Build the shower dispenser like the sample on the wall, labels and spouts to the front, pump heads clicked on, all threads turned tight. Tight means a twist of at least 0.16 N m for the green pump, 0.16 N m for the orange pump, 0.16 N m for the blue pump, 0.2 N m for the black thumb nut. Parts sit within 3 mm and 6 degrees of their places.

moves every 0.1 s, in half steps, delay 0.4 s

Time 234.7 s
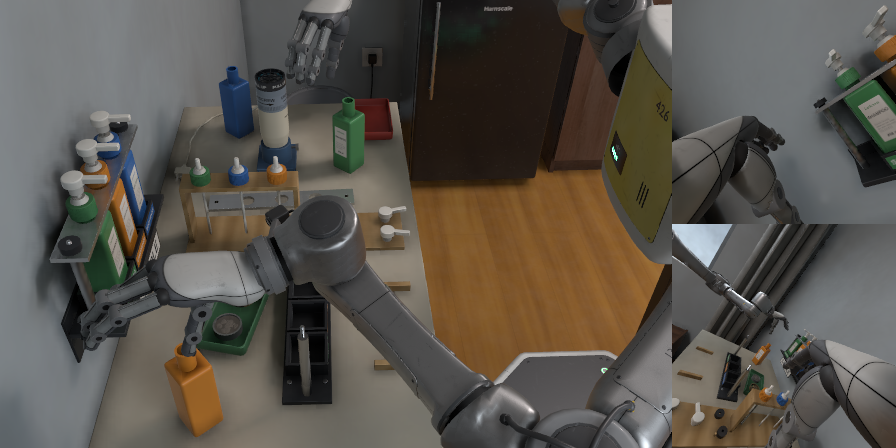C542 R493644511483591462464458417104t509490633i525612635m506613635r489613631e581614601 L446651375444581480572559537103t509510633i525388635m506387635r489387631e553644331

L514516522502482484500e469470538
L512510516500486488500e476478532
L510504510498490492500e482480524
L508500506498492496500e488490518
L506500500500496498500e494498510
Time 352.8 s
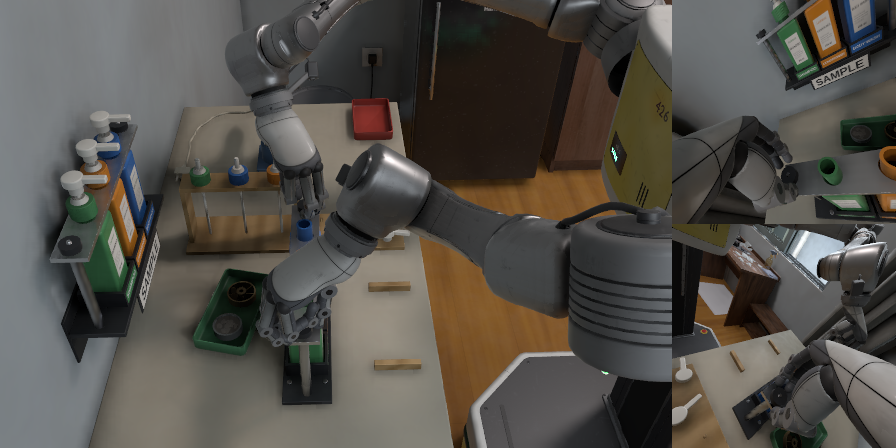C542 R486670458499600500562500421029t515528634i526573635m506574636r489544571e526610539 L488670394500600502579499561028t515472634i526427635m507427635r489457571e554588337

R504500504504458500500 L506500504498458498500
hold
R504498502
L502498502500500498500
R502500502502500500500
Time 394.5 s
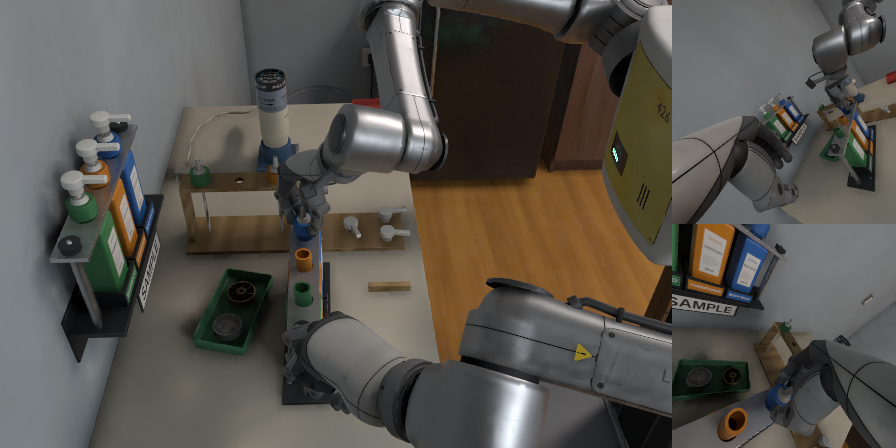C542 R487667442497600503433496574026t515529634i526571636m507572635r489546560e525597506 L498644353469591529565542437029t515472634i526427635m507426635r489457571e612595305

R502498504498388498500t499496500i500504500m500505500
R502498504498384500500m500504500
R502498504498384500500t500498500m500501500
R502498504498386498500t500499500r500499504e521516590
R500498504498394498500r500497507
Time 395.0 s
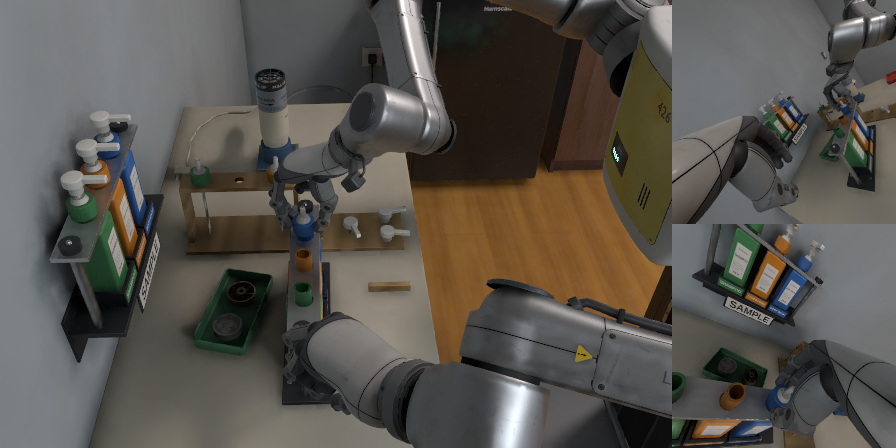C542 R487667442497600501401497511032t515527634i526575636m507575635r489546560e527594526 L498644354469591529565542437029t515472634i526427635m507426635r489457571e612595305

R500498504496404498500r500497507
R500496504496412498500m500501500r500499506
R498494502498418500500i499500500r500500504
R498496502498424500500e494500484
R500498500498424500500
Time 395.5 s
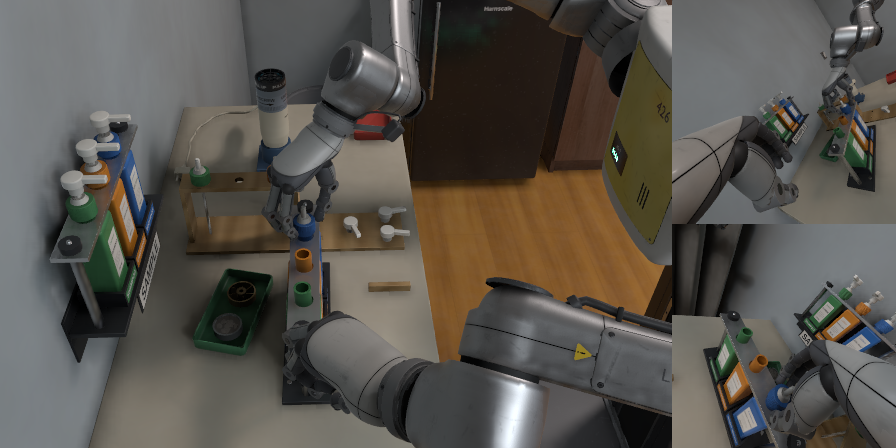C542 R487667442498600500429499430036t514524634i526577636m507577635r489544566e531596545 L498644354469591529565542437029t515472634i526427635m507426635r489457571e612596305

R502498500500414500500r500500501
R502498502500402498500e465592452
R504498502500392498500
R504496500500386498500
R504498500502384498500e474538362
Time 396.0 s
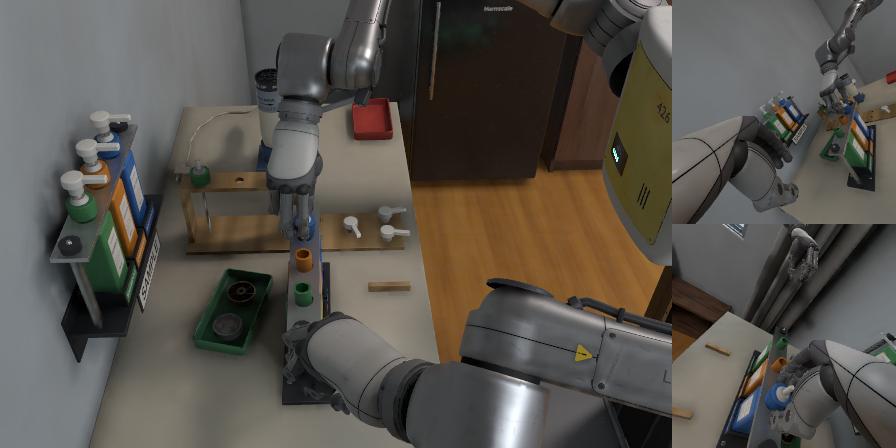C542 R487667443499600498501498400037t514524634i525577636m507577635r489543571e529602543 L498644353469591529565542437029t515472634i526427635m507426635r489457571e612596305

R504498502502388498500
R504496502502412500500
R504494504504442500500
R504494506504470500500
hold
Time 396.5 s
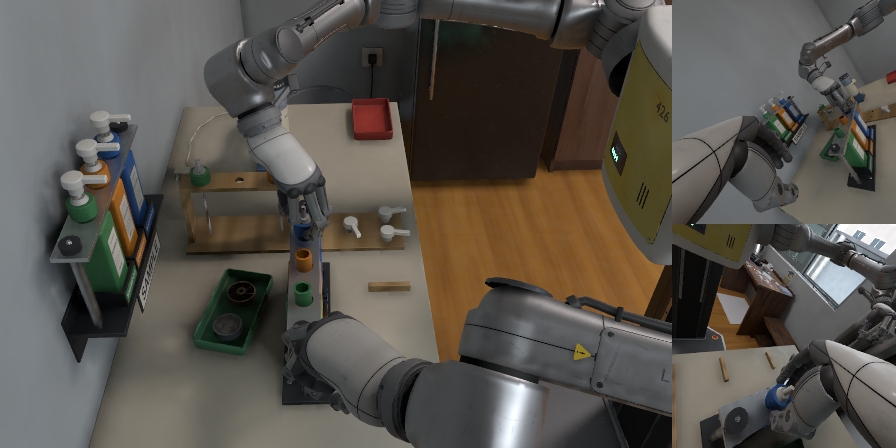C542 R487667442501600497578497438037t514524634i525577636m507577635r489543571e522615517 L497644354469591529566542437029t515472634i526427635m507426635r489457571e613596305

R502500504
hold
hold
hold
R504498502500502502500t500503500i500496500m500497500
